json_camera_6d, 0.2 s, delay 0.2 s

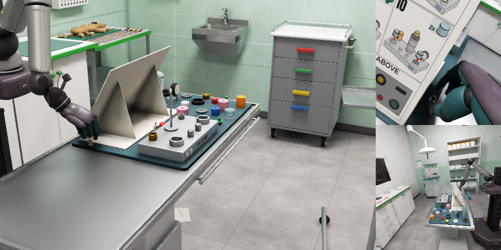R -328 37 1476, 7 79 61, 96 10 -24, 13, tips 15 27 125, 15 66 125, 6 43 74, -10 40 66, -22 39 60. Base. Camera 635, 0 -93 -37
{"arm": {"position": [-0.328, 0.037, 1.476], "rotation": [0.256, -0.604, 0.755, 0.964, 0.104, -0.243], "gripper": 0.013, "thumb": [0.015, 0.027, 0.125], "index": [0.015, 0.066, 0.125], "middle": [0.006, 0.043, 0.074], "ring": [-0.010, 0.040, 0.066], "little": [-0.022, 0.039, 0.060]}, "base": [0.000, 0.000, 0.000]}

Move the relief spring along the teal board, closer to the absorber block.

{"arm": {"position": [-0.326, 0.057, 1.483], "rotation": [0.256, -0.603, 0.755, 0.964, 0.103, -0.244], "gripper": 0.013, "thumb": [0.015, 0.027, 0.125], "index": [0.015, 0.066, 0.126], "middle": [0.006, 0.043, 0.074], "ring": [-0.010, 0.040, 0.066], "little": [-0.021, 0.039, 0.060]}, "base": [0.000, 0.000, 0.000]}
